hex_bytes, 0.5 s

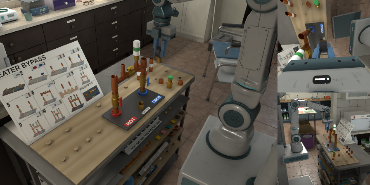R 94 411 872, 0 100 1, 80 0 -60, 22. Base. Camera 696, 1 58 82, 100 -2 0

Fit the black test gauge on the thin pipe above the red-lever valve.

3F94D16607F27F0801FFF800800800
